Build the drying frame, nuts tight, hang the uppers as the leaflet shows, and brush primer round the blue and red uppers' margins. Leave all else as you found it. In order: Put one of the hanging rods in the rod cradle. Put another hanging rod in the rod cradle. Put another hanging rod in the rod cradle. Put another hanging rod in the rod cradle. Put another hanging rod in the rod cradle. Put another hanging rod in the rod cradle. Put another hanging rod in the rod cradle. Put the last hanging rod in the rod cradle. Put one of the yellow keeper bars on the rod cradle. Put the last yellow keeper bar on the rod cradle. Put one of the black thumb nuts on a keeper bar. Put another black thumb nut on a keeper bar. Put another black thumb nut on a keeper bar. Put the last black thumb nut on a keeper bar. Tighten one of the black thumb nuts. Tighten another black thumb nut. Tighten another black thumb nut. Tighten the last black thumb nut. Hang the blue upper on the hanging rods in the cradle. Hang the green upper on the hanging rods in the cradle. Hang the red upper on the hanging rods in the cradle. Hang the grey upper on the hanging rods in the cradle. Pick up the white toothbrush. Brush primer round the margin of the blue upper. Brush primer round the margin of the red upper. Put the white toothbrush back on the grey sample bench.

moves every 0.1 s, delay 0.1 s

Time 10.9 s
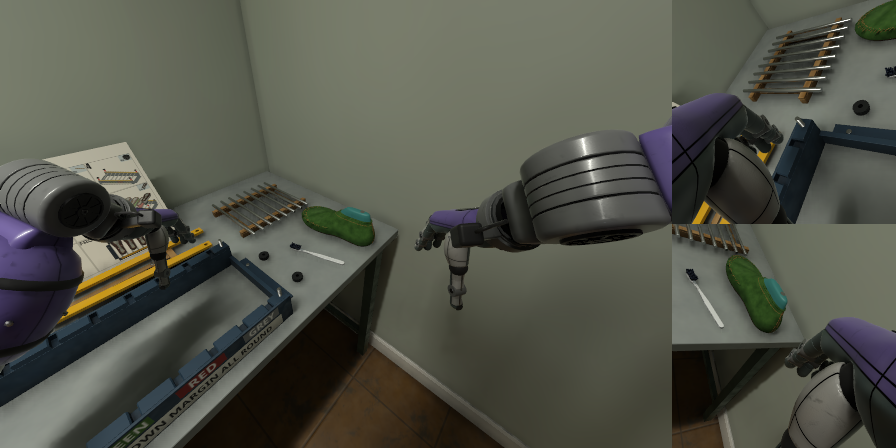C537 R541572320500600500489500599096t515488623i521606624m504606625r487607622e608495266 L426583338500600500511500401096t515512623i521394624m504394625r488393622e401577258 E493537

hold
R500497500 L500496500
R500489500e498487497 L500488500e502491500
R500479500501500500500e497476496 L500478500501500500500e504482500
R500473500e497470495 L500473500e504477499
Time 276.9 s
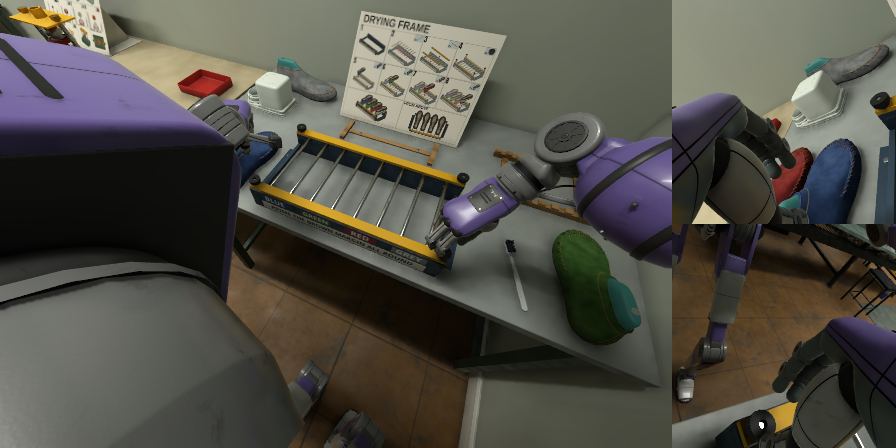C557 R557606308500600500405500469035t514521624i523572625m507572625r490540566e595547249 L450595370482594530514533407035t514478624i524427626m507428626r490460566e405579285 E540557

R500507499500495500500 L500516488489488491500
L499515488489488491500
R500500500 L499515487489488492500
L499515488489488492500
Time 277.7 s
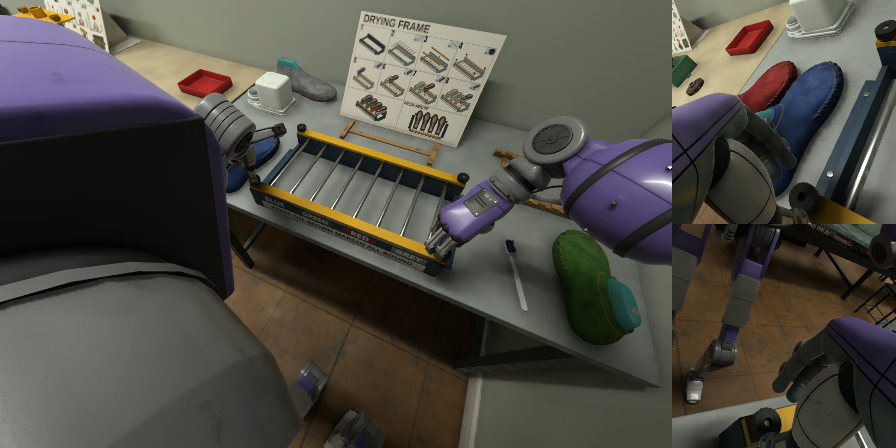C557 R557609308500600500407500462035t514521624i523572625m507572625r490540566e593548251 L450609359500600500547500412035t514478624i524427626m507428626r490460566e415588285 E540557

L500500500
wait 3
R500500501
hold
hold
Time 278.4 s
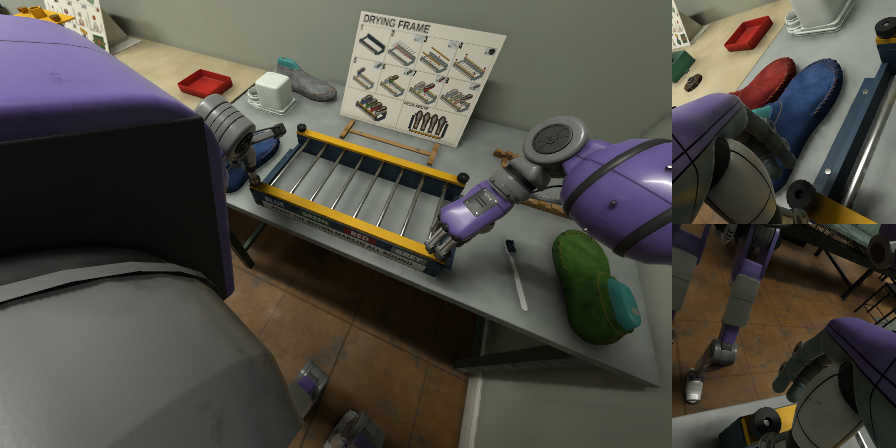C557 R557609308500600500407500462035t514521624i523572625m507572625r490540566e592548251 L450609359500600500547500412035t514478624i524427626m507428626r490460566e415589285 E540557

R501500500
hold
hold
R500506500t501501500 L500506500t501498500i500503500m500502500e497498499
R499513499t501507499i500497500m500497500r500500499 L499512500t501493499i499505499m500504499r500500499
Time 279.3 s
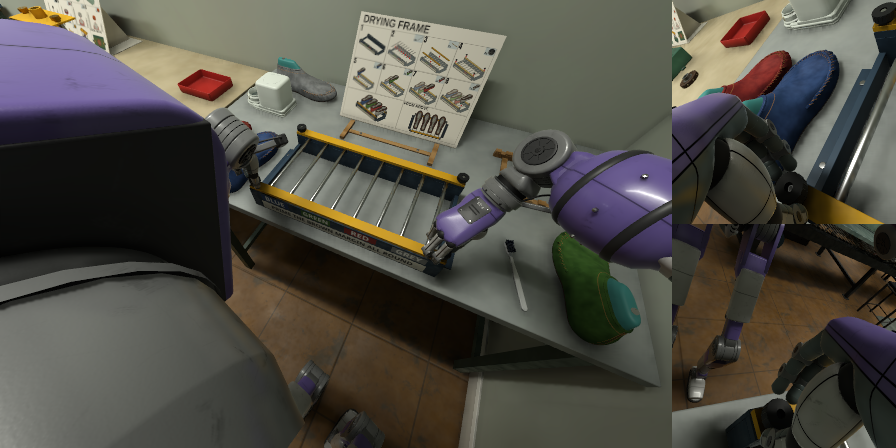C557 R557615308500600500408500462029t515525624i523570625m507570625r490540566e591550252 L450615359500600500547500412030t515475624i524430626m507431625r490460566e415589283 E540557

Rt500497500i500500501m500501500r500499501 L500500500
Ri500502501m500503501
Rt499496501i500500501m500499501r500500502 Lt500498500i500504500m500503500
R499500500i500494500m500496501 Lt500496500i500506500m500505500
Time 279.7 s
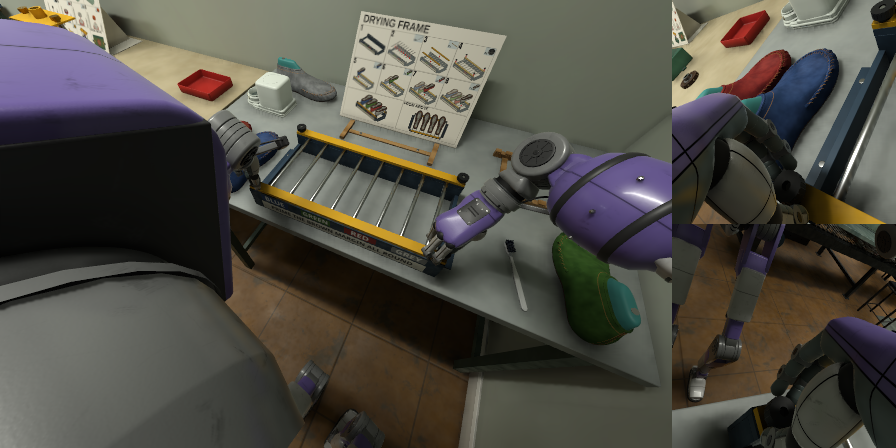C557 R557615308500600500408500462030t515525624i524569626m507569625r490540566e591550252 L450615359499600500547500412030t515476624i524430626m507431625r490460566e415589282 E540557

Lt500496500i500507500m500506500
Ri500493500m500495500 Lt500496500i500507500m500506500
Ri500494500m500494500 Lt500496500i500502499m500506500
Rm500494500 Lt499500500i499504499m500501500
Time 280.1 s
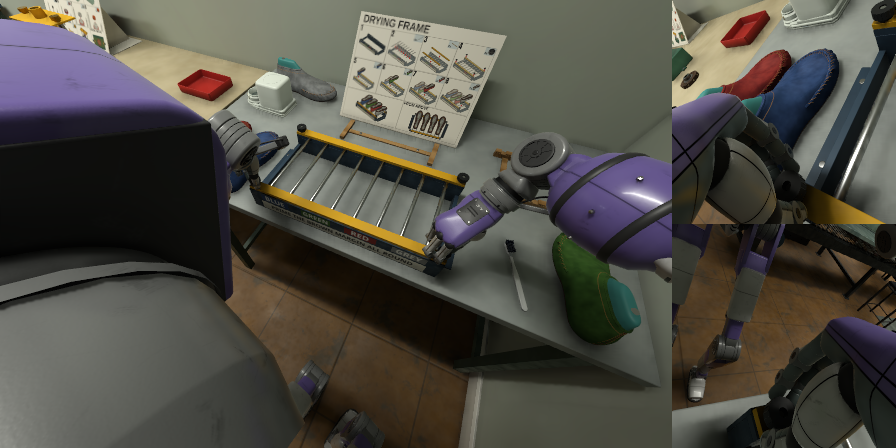C557 R557615308500600500408500462024t515524625i524563626m507564626r490540566e591550252 L450615359500600500547500412021t515473624i524436626m507437626r490460566e415589282 E540557

Rt501504499i500497499m500499499 Lt500495498i499505498m499502498r500500499
Rt501509498i499495498m499498498r500500499 Lt500490497i499508498m499504497r500500497
Rt501514497i499493497m499495497r500500497
Rt501514497 Lt501491498r500500497
Rt501510498r500500497 Lr500500497
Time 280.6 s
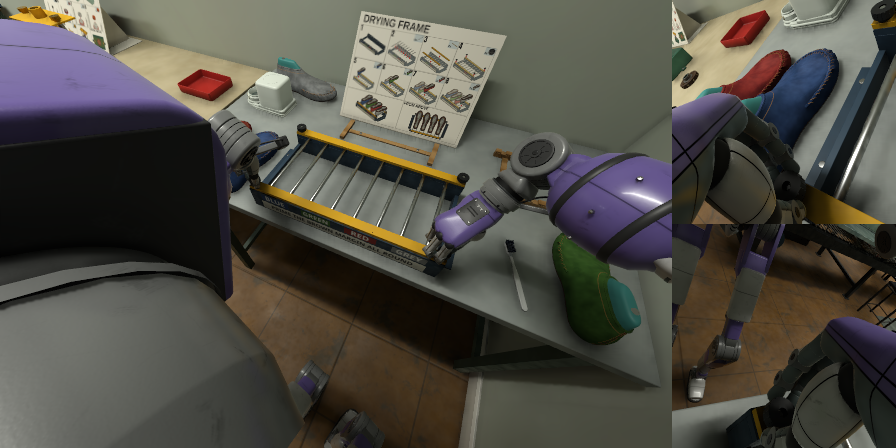C557 R557615308500600500408500462021t515526624i524561626m506562625r490540565e591550252 L450615359500600500547500412019t515472624i524436626m506438625r490460564e415589282 E540557

Rt500508498i499494498m500496498r500500497 Lr500500497
R500500500500502500500 L500500499500502500500r500500497
R500500500500512500500r500500497 L500500500500511500500t501491498r500500497
R500500500500524500500r500501497 L501500500500522500500t501490498i498508498m500504499
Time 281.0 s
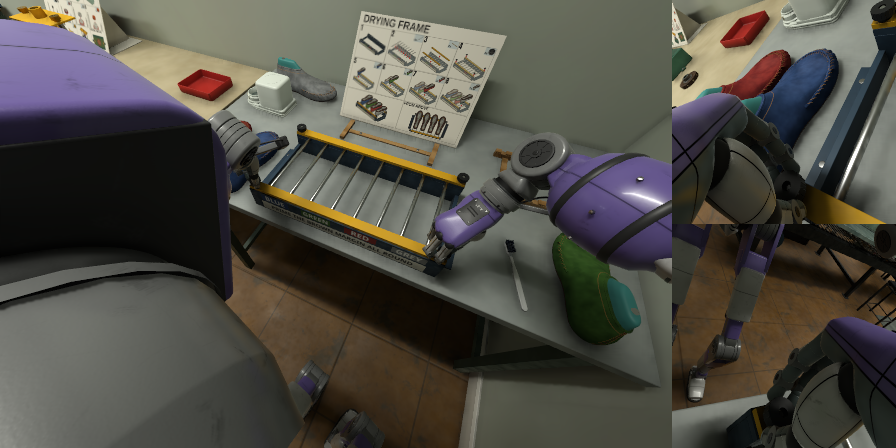C557 R557615308500600500407500463020t515526624i524561626m506562625r490540561e591550252 L450615359500600500546500411019t515471624i524436626m506438625r490460561e414589282 E540557

R501500500500533500500 L501499499500530500500m500504499r500499497
R501499500501538500500r500501497e523498469 L501500499500535499500
R501499500501540500500 L501500499500537499500t500489497i499509497m500506498
R501500499500540500500t503510498i498493498m500495499r500501498 L501500499500537500500r500499499
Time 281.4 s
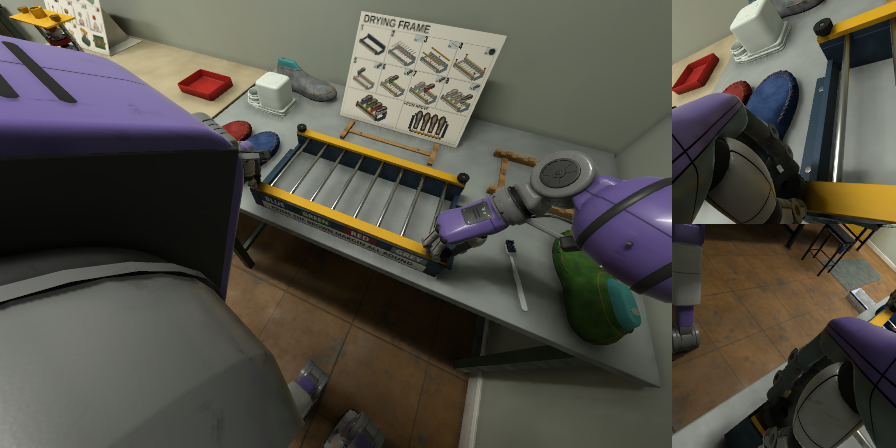C557 R557615308501600500400501507020t513526624i524561625m506562625r490541558e599551241 L450615359499600500507500400019t516471624i524436626m506437625r490459557e405582277 E540557

R501500499500540500500t503511498m500494498 L501500499500537500500
R501500499500540500500t504512498r500502499e513486479 L500500498499537500500r500499499
R501500499500539500500i498492497 L500500498499536499500
R501500499500538500500e506498485 L500500498499535499500
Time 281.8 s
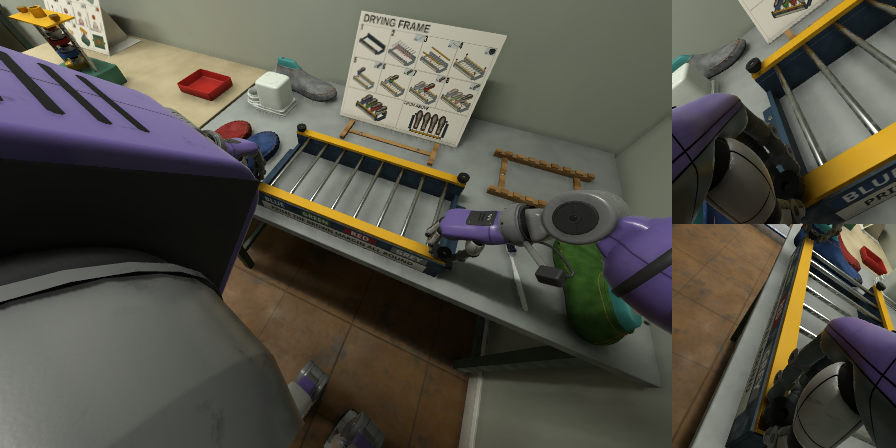C557 R557615308501600499421501562019t513527624i524561626m506562625r490543556e605547230 L450615359499600500454500411019t514470624i524436626m506437626r490458556e396570277 E540557

R500500498501538500500 L500500498500534499500
R500500498501538500500 L500500498500535500500
R500500498500539500500 L500500498500537500500
R500500499500540500500 L500500498499537500500
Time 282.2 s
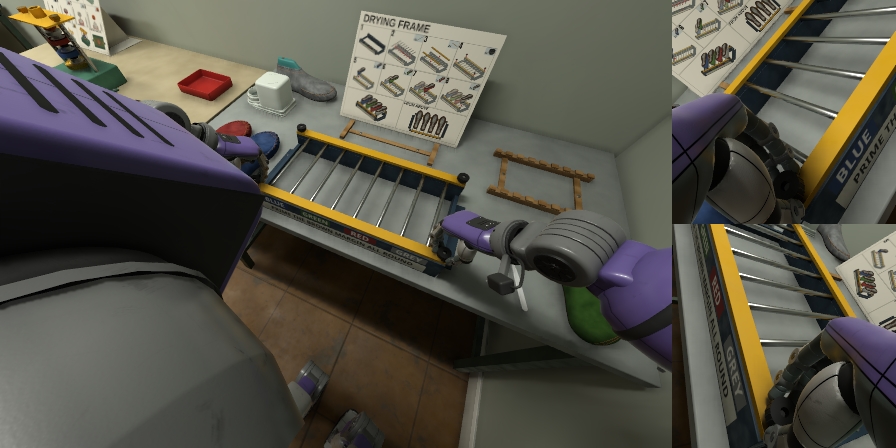C557 R557615308500600500466500594019t513528624i524561625m506563625r490544555e606550225 L450615359500600501416500445019t514471624i524437626m506437626r490458556e393561284 E540557

R500500499500541499500 L499500498499537500500
R500500499500542499500e485523516 L499500498499538500500
R500500498500541499500 L499500498499537500500t503489497r500499500
R499500498500541499500 L499500498499537500500
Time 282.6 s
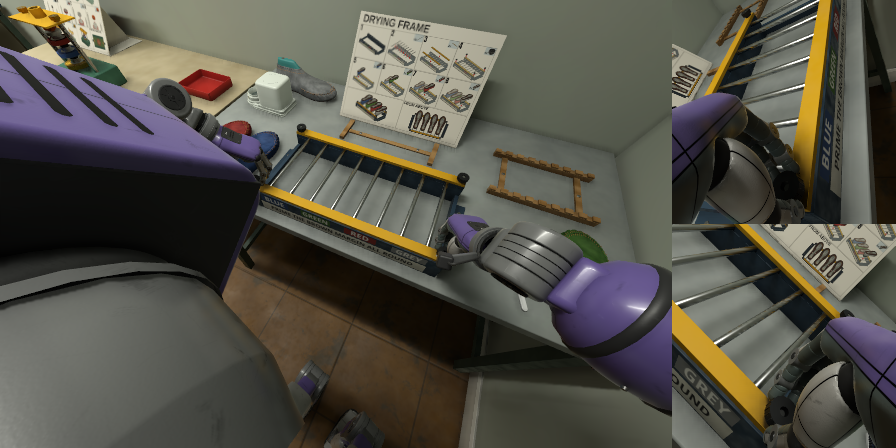C557 R557615308499600500525500597019t514528624i524562626m506563625r490544555e602560228 L450615359500600501400500497019t514471624i524437625m506437625r490458556e396557296 E540557

R499500499499541499500e475518526 L499500498499537501500
R499500499499540499500 L499500499500537501500
R499499498499529499500 L498499499500527501500
R499499498499513499500 L498499499499512500500i498507498m500505498
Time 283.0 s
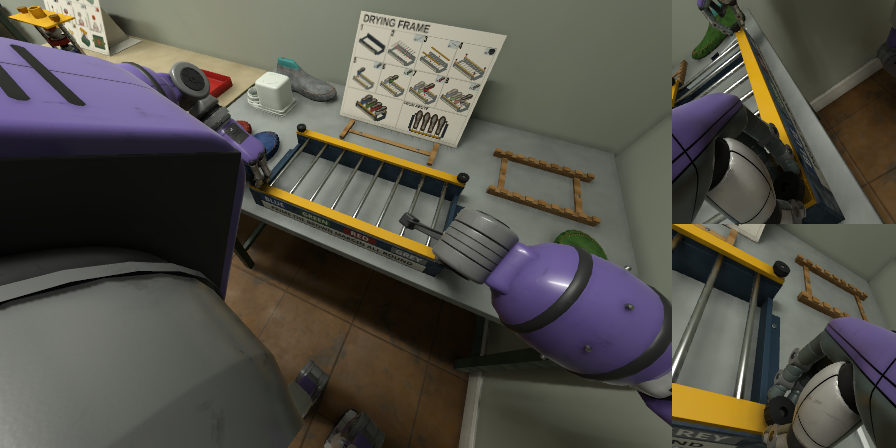C557 R557615308499600500575500566019t514528624i524562626m506563625r490544555e592569238 L451615359500600501413500549019t515472624i524437625m506438625r490457556e402549310 E540557

Lt502489497
Lt502488497
Rt503509497 Lt502489497m500505498
Rt501504499i499496499m500497499 Lt501495499i500503499m500502499
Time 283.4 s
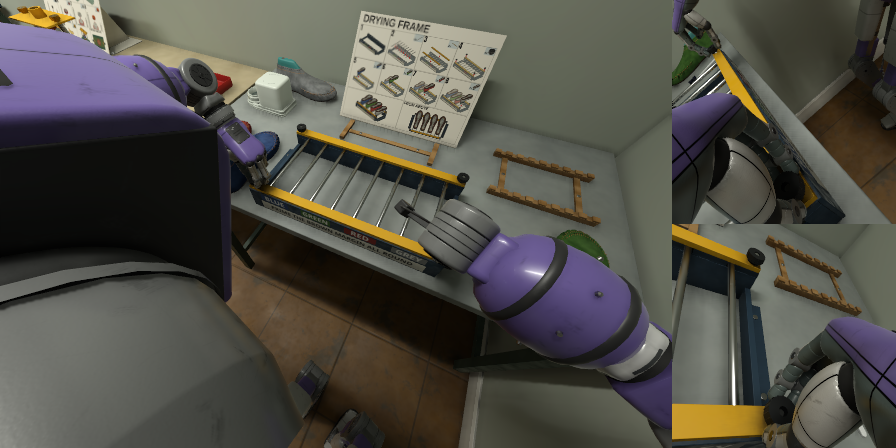C557 R557615308500600500582500557019t515528624i524562626m506563625r490544555e589570240 L450615359501600500419501558019t515471624i523437625m506438625r490457556e403548313 E540557

R498500499500498500500t500499500i500501500m500501500 L498500499500498501500t500501500i501500500m500499500
R498500499500485500500i500501500 L499500499500486501500i500499500
R499500499499467499500t500498500i500502500m500502500e523484482 L499500498500470501500t500502500i500499500m500499500
R499500499499454499500t500498500i500502500m500502500 L499500498500458500500t500502500i499498500m500498500
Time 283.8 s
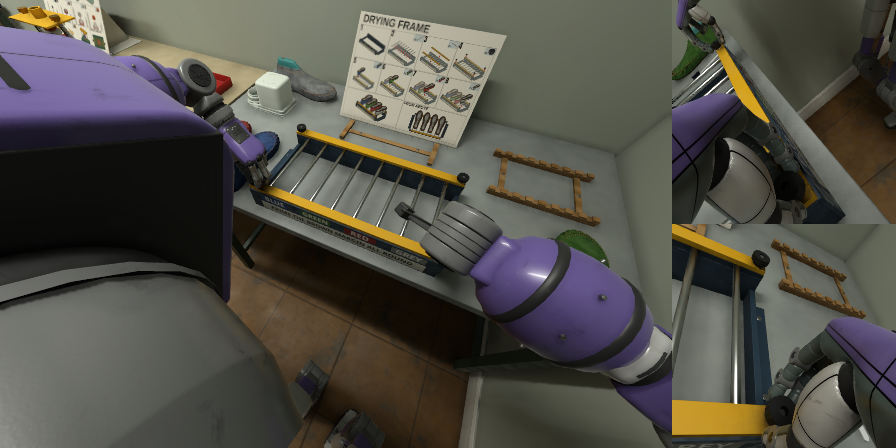C557 R557615308500600500577500564022t514527624i524564626m506565626r490544555e591570238 L450615359500600500414500552022t515473624i524436626m506436626r490457556e402548311 E540557

R499500499500448500500t500497500e530474470 L498500500500452500500
R500500499500445501500t500499500m500501500 L499500501500450500500
R500500499499444501500 L500500500500449500500t500499500m500501499
R500500500500447501500m500500499e516460495 L500500500500452500500
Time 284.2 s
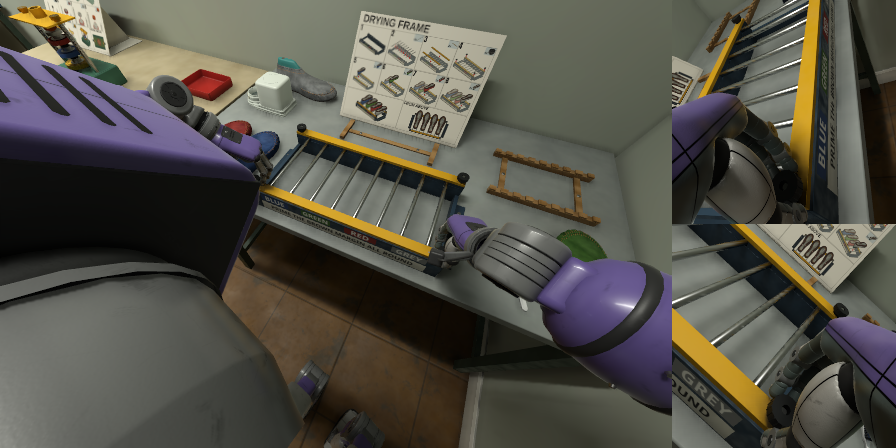C557 R556615308501600499514501599027t514525624i524566626m506567626r490544555e603559227 L450615359499600500401499487026t515474624i523433626m506433626r490457556e395557294 E540557

R501499500500455501500 L500500500500459499500e495509472
R502499501500462501500 L500500500500464499500e500515477
R501500501500465501500m500499500 L500500500500467500500
R501500501500465500500 L500500500500467501500m500502500
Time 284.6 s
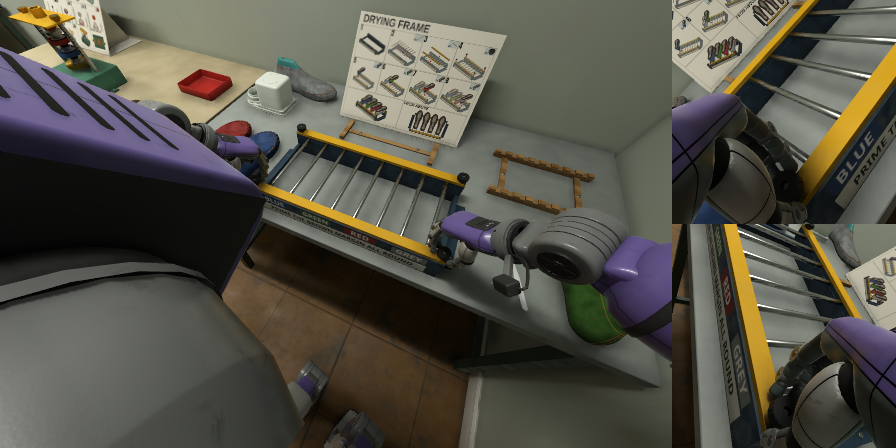C557 R556615308500600499448501586027t514525624i524566626m506568625r490544555e607544228 L450615359500600500428500431025t515473624i523433626m506434625r490457556e392561282 E540557

R501499501500464500500t500501500i500502499m501500500r500498504e492514511 L500500500500467500500
R500499501500461500500r500499505e488525513 L500500500500465500500i500501499
R499500500500455501500i500501500m500501500r500499505 L499501500500459500500e522533498
R499501499500448500500r500499505 L499501500500453501500
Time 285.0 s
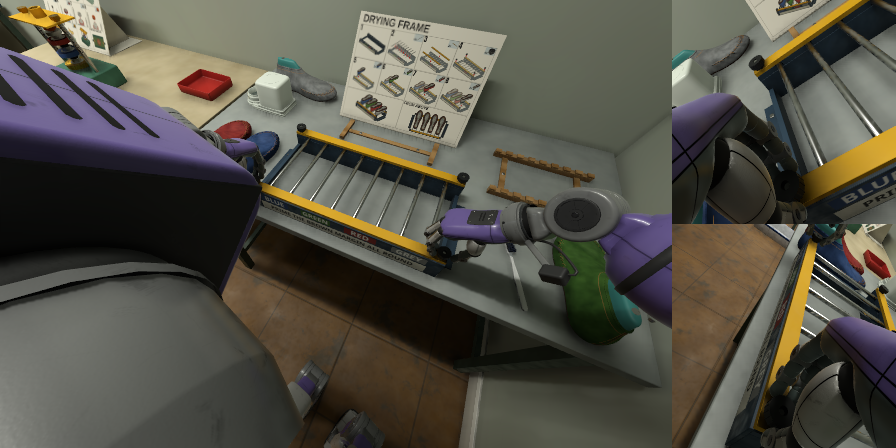C557 R557615308501600500412501547027t515525624i524567625m507567625r490542559e604548233 L450614359500600500469500405025t515473624i523433626m506434626r490457556e396570277 E540557

R499500500500443500500r500499505 L500500501500448501500m500501499
R499500500500447500500r500499504 L500500501501452501500i500501500
R499499501500467500500r500499503 L500499500501470500500
Rt500501500r500499501
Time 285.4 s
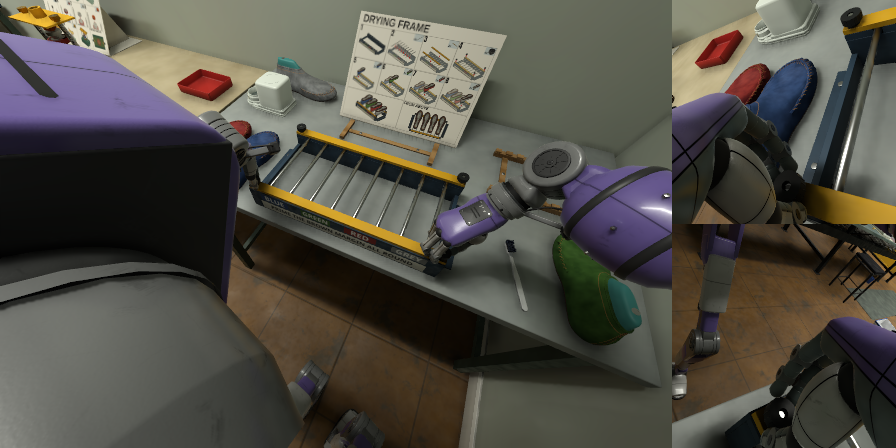C557 R556615308499600500404499472027t515525624i524567626m506568625r490541564e593552249 L450615359500600500539500408024t515473624i523434625m506435625r490457556e409585282 E540557

Rt500502500 Lm500499501
Rt500503500
hold
hold
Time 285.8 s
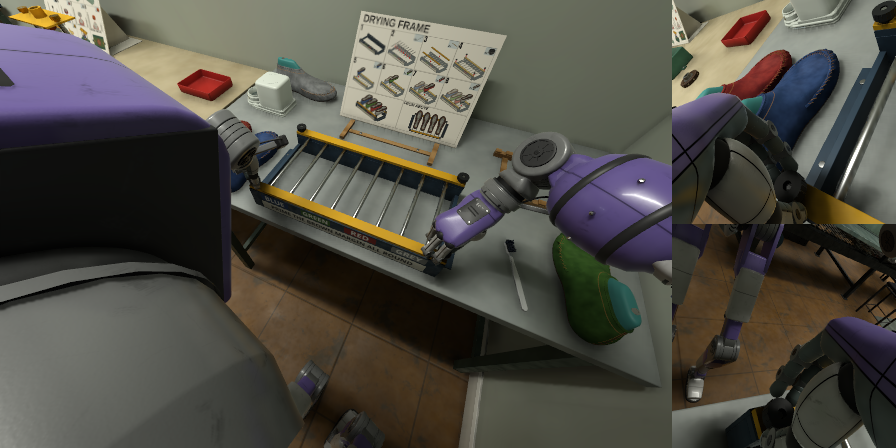C557 R556615308500600500407500462028t515525625i524567626m506568625r490540566e591551252 L450614359500600500548500412024t515473624i524434625m506434625r490457556e412586284 E540557

Rt500503499
L500501501
hold
hold
Rt500503500
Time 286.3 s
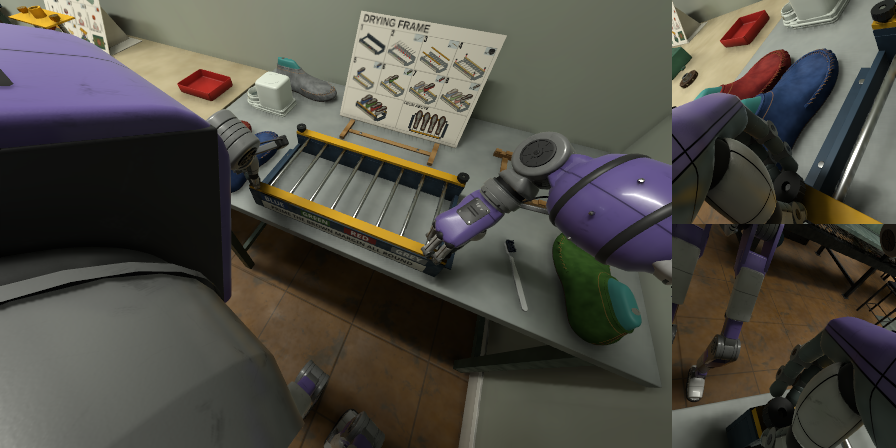C557 R557615308500600500407500462027t515525624i524567626m506568625r490540566e591551252 L450615359500600500547500412024t515474624i524434625m506434626r490457556e411586284 E540557

hold
Rt500501500i500494500m500495500r500500501 Lt500495500i500504500m501506499r500503510
R500500500500501500500 L499500500500501500500
Rt500500499i500494500m500495500 Lt500501500i500504500
R500500499500502500500i500496500m500495500 L500500500500502500500t500497499i500501499m500501499
R500500500500507500500t500501500i499499499m500495500 L500500500500507500500t500491498i499502499m499503499r500500499
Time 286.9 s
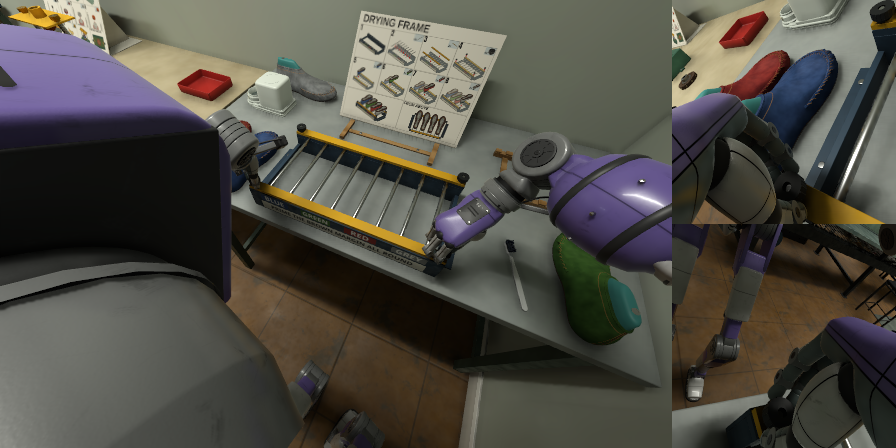C557 R556615308500600500407500463023t515525625i524563626m506563625r490540566e591551251 L450615359500600500546500411021t515473625i524436626m507437626r490460565e411586284 E540557

R501500500500517500500i499497499m500499500e511498487 L501500499500515500500t501485497i499504499m499505498r500500497
R501500500500527500500t501507499i499495499m500498499r500500499 L501500500500525500500t501486496i499505499
R501500500500535500500t502512497i499493498m500496497r500500497 L501500500500532500500t500487496i499507498m500506497r500500497
R501501500500540500500t502514497i499492498m500493497 L501500500500536500500r500500497
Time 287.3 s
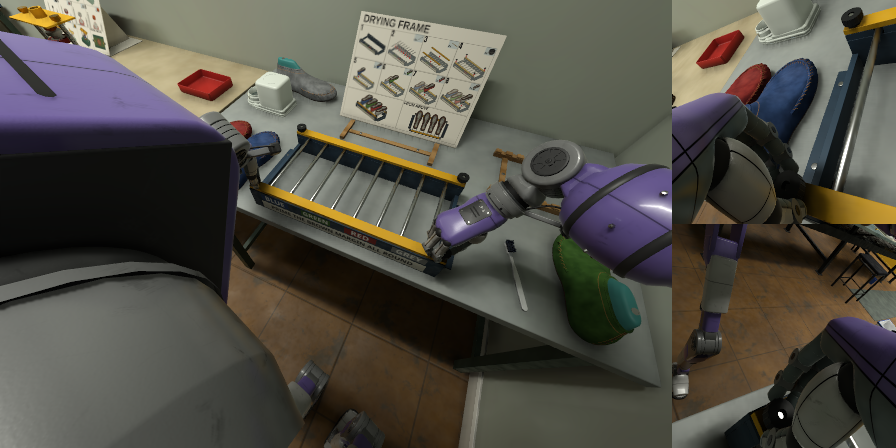C557 R556615308500600500401500485021t514525625i524561626m506562626r490540566e595551246 L450615359500600500526500404019t516471624i524436625m506437625r490460563e407582281 E540557

R501500500500541500500t502512497r500500497e520495468 L501500500500537500500
R501500500501541500500t502513497i499492498m500492497r500500497 L500500499500537500500m500507498r500500497
R501500500501541500500r500500497 L500500499500537500500
R501500499500540500500r500500497 L500500499500537499500r500499497
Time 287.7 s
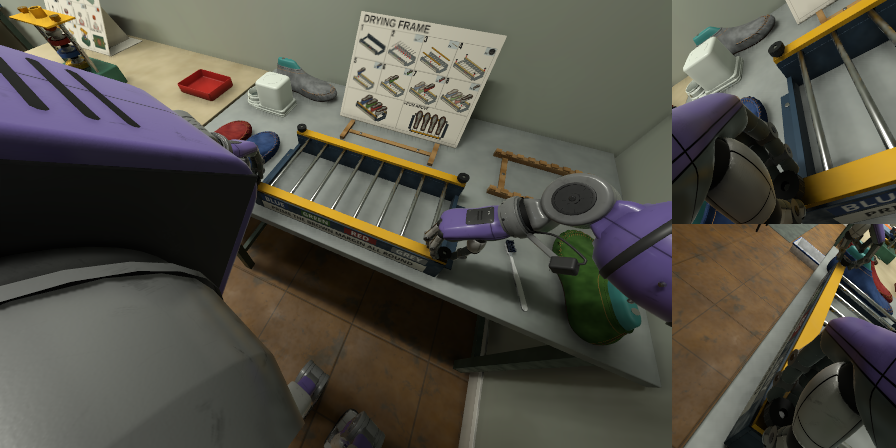C557 R557615308501600500410501543019t514527624i524560626m507562626r490540562e603550234 L450615359499600500473500404019t515471624i523436625m506437625r490460560e397571277 E540557

R501500499500539500500e507501482 L500500499499536499500
R500501498500539500500t503512497r500501497 L500500499499536500500
R500501498500539500500 L500500498500536500500t500488497r500499499
R501500498500540500500 L500500498500536500500
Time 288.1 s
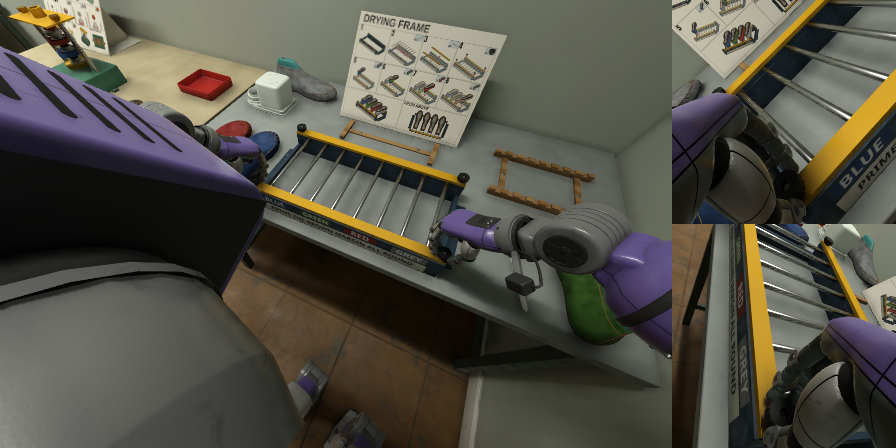C557 R556615308500600499448501586019t513527624i525560626m507563626r490540559e606550226 L450615359499600500427499432019t515471624i524436625m506437626r490459557e392559283 E540557

R501500498500541500500t505512497m499490496r500501498 L500500498500537500500
R500500498500541499500 L499500498499537500500r500499499
R500500498500541499500 L499500498499537500500
R499500498500541499500t504511498i497490497r500501499 L499500498500537500500
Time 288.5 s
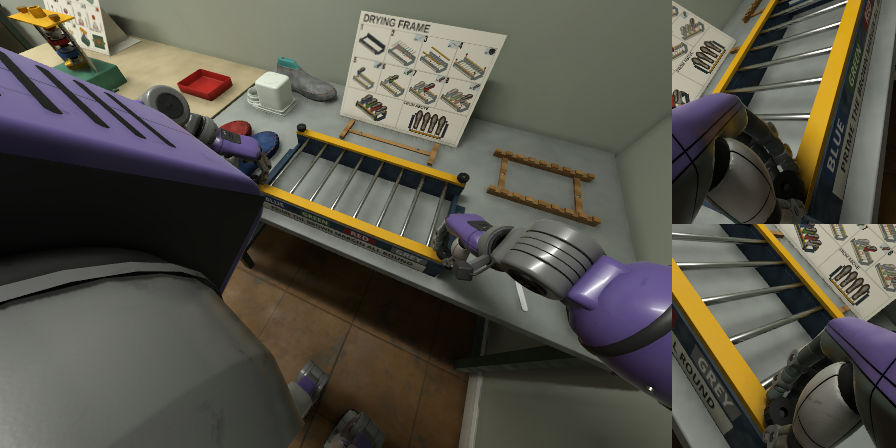C557 R557615308500600500505500600019t514528624i525561626m507563626r490542557e603559225 L450615359500600500402500479019t515471624i524436625m506437626r490458556e393555293 E540557

R499500498500541499500e479520523 L499500498500538500500
R499500498499540499500e479512527 L499500499499537500500
R499500498499538499500 L500500499499535501500
R498500498499533499500e478511523 L499500499500530501500
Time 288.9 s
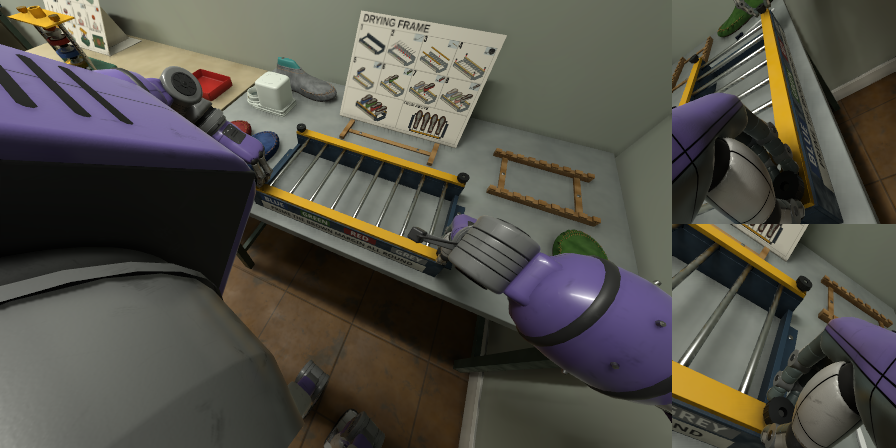C557 R557615308500600500561500579019t516528624i524561626m506562626r490543556e595568233 L450615359501600500406501533019t514471624i523436625m506437626r490457556e399550307 E540557

R498500498500519500500t501511497m499491496 L498499499500517500500
hold
hold
hold
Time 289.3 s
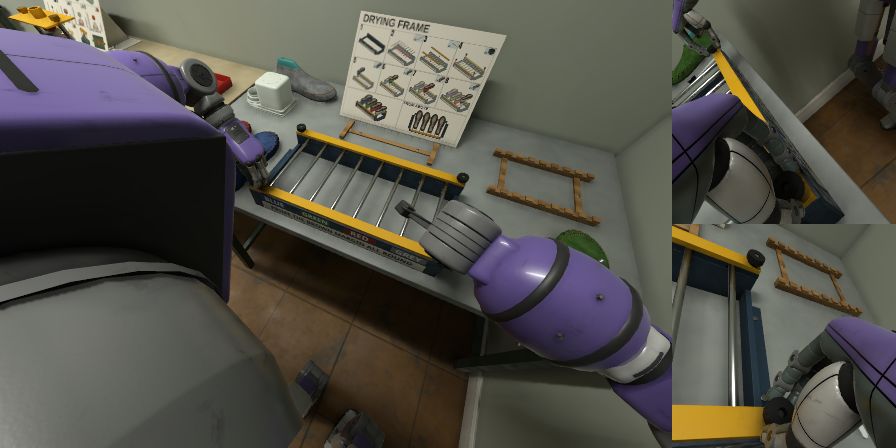C557 R557615308499600501582500557019t516528624i524561626m506562626r490543556e589571239 L450615359500600500419501558019t514471624i523436625m506437626r490457556e403544314 E540557

Rt501507498i499493498m500495498 Lt502492498i500504499m500505498
R498500498499496499500t500502500i500498500m500499500 L499500500500497501500t500498500i500501500m500501500
R498500498499483499500t500499500i500501500m500501500 L500500499500485501500t500501500i500499500m500499500e491513484
R498500498499470500500t500498500i500501500m500501500 L500500499500472500500t500502500i500499500m500499500
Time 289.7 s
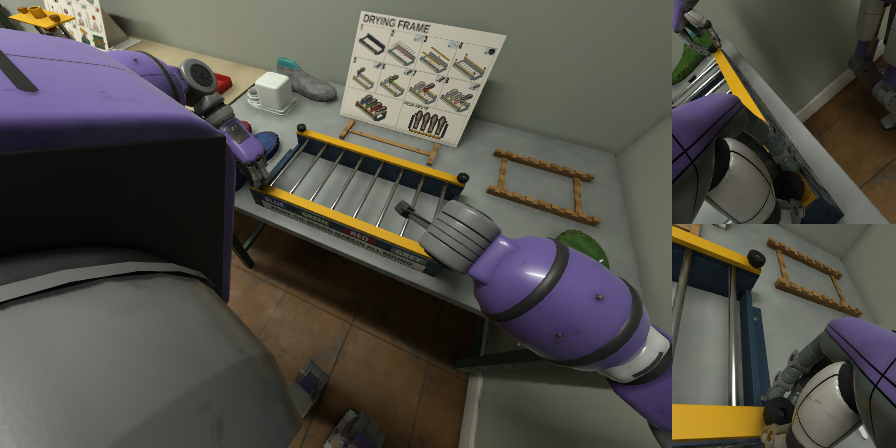C557 R557615308500600501581499559020t516527624i524562627m506562626r490543556e590571239 L450615360500600500418500557020t514471624i524436625m506436626r490457556e403544314 E540557

R499500499499462500500t500498500i499502499m500501499 L498500499500465500500t500502500i500498500m500498500
R499501499499455500500t500497500i499501499m500502499e526477475 L499500500501459501500i500498500
R499501499499447500500i499502499m500503499 L499500501501451501500
R499500499500443501500t500499500 L499500500500448500500i499500500m500500499
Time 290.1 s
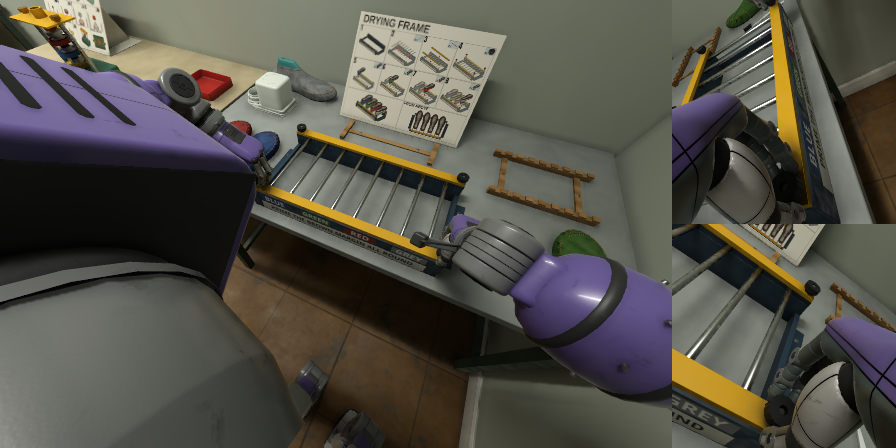C557 R557615308501600499540500592025t516525624i524565626m505565626r490543556e599564230 L450615359499600500401499512025t513474624i524434625m506433626r490457556e397553301 E540557

R500500499500444501500t500501500e519461490 L500500500500449499500
R501499500500452501500t500501500 L500500500501456499500e493509469
R502499501500459501500 L500499501501463499500i500502500e501520474
R501500501500463501500 L500500501500466500500i500502499e506525479
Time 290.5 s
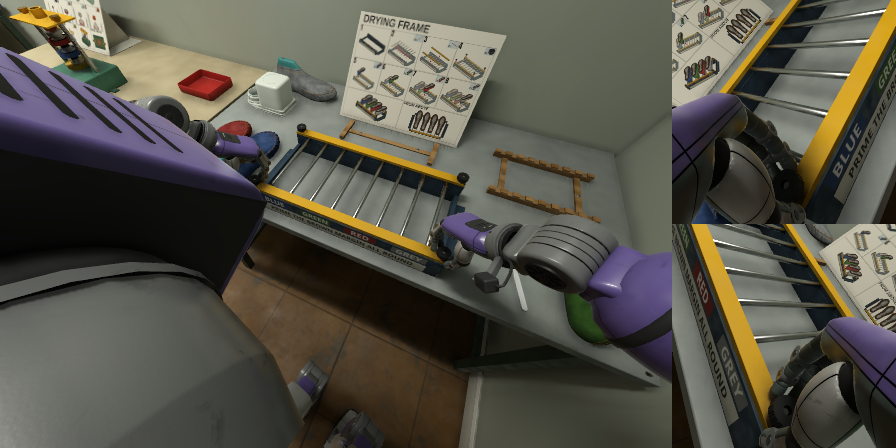C557 R556615308501600499464501593028t516525624i524567626m505568625r490543556e607549226 L450615359500600500417500444026t513474624i523433625m506433626r490457556e391557285 E540557

R501499502500463500500m500499500 L501500500500465500500
R500500501500463500500t500501500i500503500r500498504e492510513 L500501500500465500500i500502499
R499500500500462501500i500502500m501500500r500497506e488524513 L499500500500465500500
R499500500500456501500t499501500i500501500r500498508 L499500500500460501500
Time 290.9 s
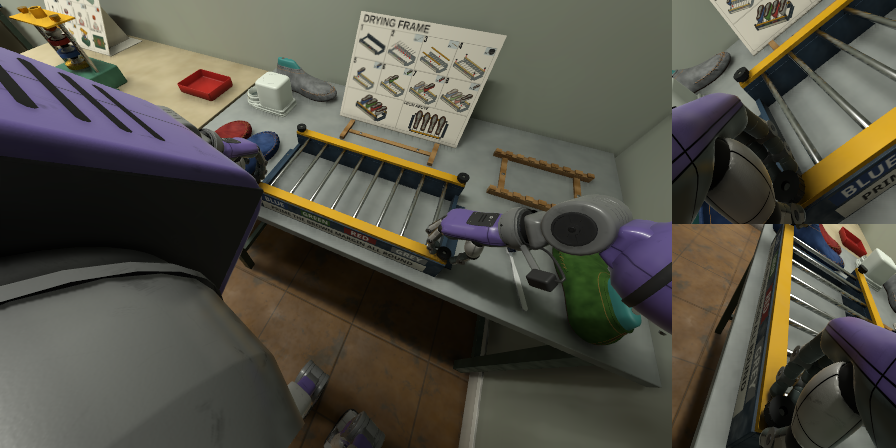C557 R557615308501600499421501561027t516525624i524567626m505567625r490542556e605546231 L450615359500600500456500410025t513474624i523434625m506433626r490457556e395568278 E540557

R499500500500447500500 L500501500500452501500
R500500500500444500500i500499499r500500504 L500500501500450500500
R499500500500446500500 L499500501500451500500e530525524
R499499500500464500500 L499499500500467501500
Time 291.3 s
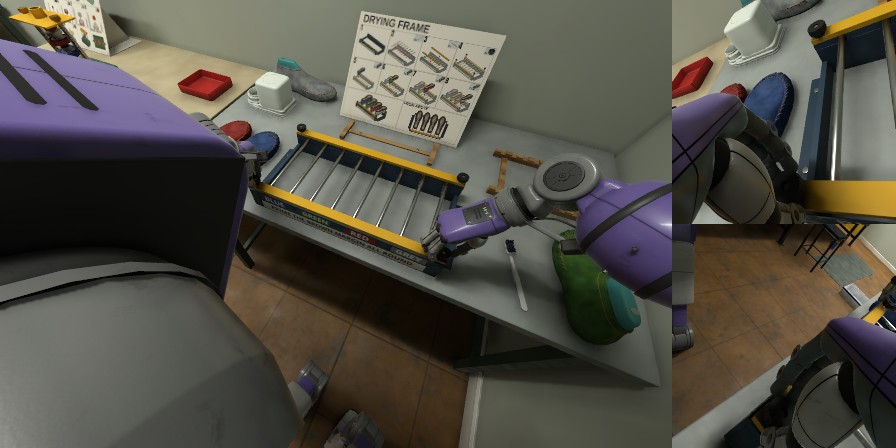C557 R557615308500600500400500493027t515526624i523568626m506568625r490540564e597552244 L450615359500600500520500402025t513474624i524434625m506433626r490457556e405581280 E540557

R500499500500486499500 L499499500500488501500
Rt500502500 Li500499500
L500500500500500500500
Ri500499501m500498500r500500501 Lt502497500i500498501m500503500r500503510
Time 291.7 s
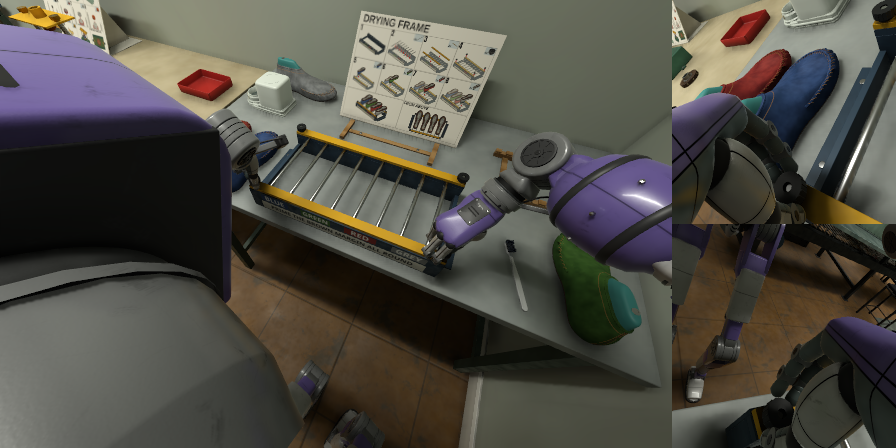C557 R557615308499600500408499461028t515525625i523567625m506568625r490540565e591552252 L450615359500600500548500412025t513474624i524435625m506433626r490457556e411585285 E540557

R500501501500501499500i500496500m500495500 Lt502494500i500498501m500505500
Rt500501500 L500500500500502500500m500505500r500502509
R500500500500502500500i500494500m500495500 Lt501500500m500506500
R500500500500503500500m500495500 L499501500500503500500t501496499i500502500m500502499
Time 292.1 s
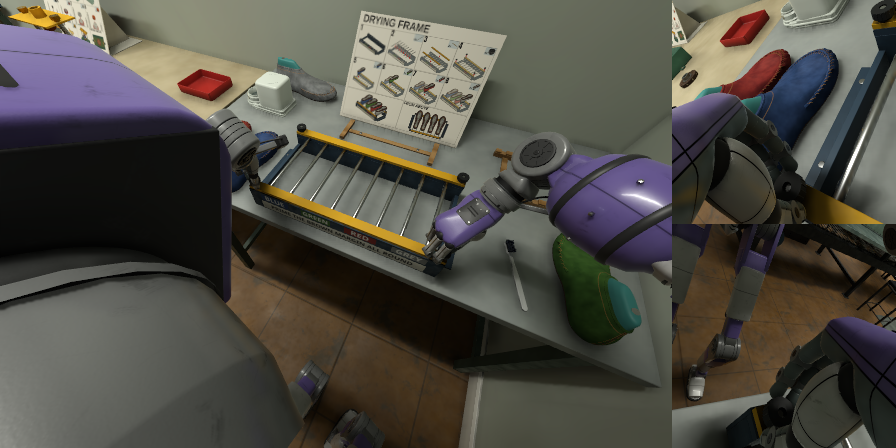C557 R557615308500600500407500462023t515526625i524565625m506564625r490540566e591552252 L450615359500600500547500412023t514472625i524432626m506437626r490460565e410585284 E540557

R500500500500511500500i500495500m500495500 L500501500500510500500t501491498i500504499m500504498r500500498
R500500500500521500500t500506499i500499499m500499499e514500483 L501500500500519500500t501485496i499507498m500505497r500500497
R501501500500531500500t501511498i499497499m500497498r500500498 L501500500500528500500t501485496
R501501500500537500500t502516496i499496498m499495497r500500497 L501500501500534500500m500506498r500500497
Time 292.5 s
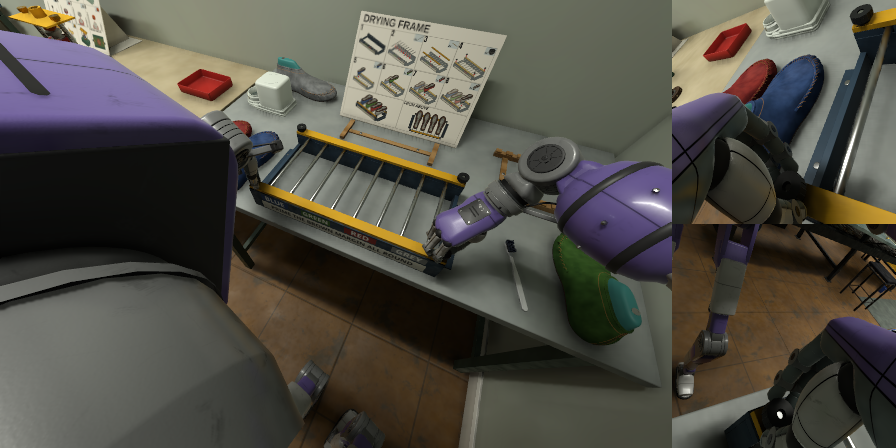C557 R556615308500600500402500479021t514525625i524561626m507562626r490540566e594552248 L450615359500600500532500405020t515471625i524435625m506438625r490460564e407582282 E540557

R500500500500539500500t503515496i499494498m499493497e520498468 L501500500500536500500t500486496m500507497r500500497
R500500499500540501500t503515496i499493498m499492497r500500497 L501500500500536499500
R500500499500541501500i499493498m500492497r500500497 L500500500500537499500r500500497
R500500499501540500500e513489477 L500500499500537500500
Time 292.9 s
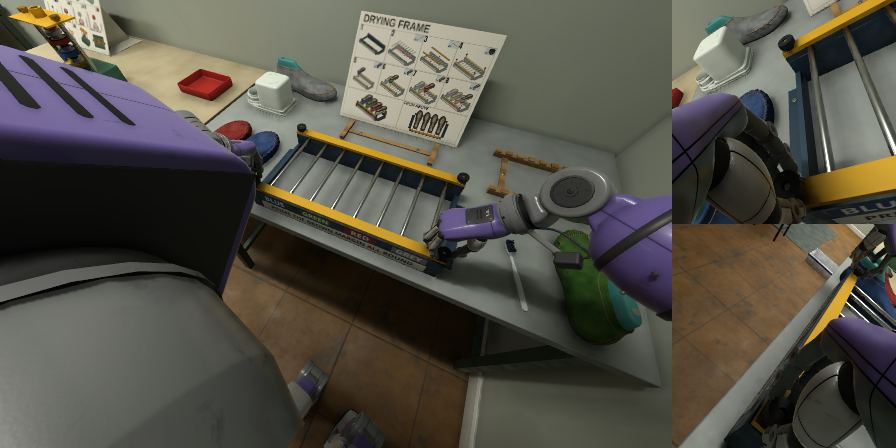C557 R557615308501600499406501534019t514528624i524562625m506562625r490540563e602551235 L450615359500600499481499402019t515471624i523435625m506437625r490460561e398572278 E540557

R500500499501539500500r500500497 L501500499500536500500
R500500499500539500500e505505483 L500500499500535499500i500505499r500499498
R500500498500539500500r500501497 L500500499500536499500
R499500498500539500500 L500500499500536500500
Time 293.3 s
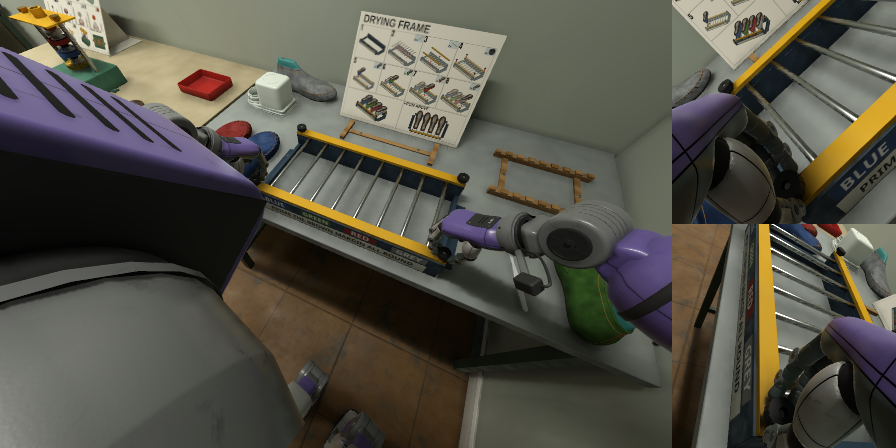C557 R557615308501600499441501581019t514528624i524562625m506563626r490540559e606549226 L450615359500600500433500426019t515470624i523435625m507437625r490460559e392559282 E540557

R499500499500541500500 L500500498500537500500t500488497r500499499
R499500499500542500500t504512497i498492498m500490496r500501498 L500500498500538500500
R500500499501542500500 L500500498499538500500
R499500499500541499500 L500500498499538500500r500499499
